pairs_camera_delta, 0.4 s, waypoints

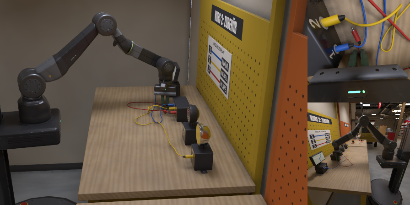R 59 24 1937, -1 93 37, -100 -3 7, 10. Base. Camera 744, 1 -93 -37

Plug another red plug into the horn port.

position x=-1 y=-1 z=+1 grip=-10
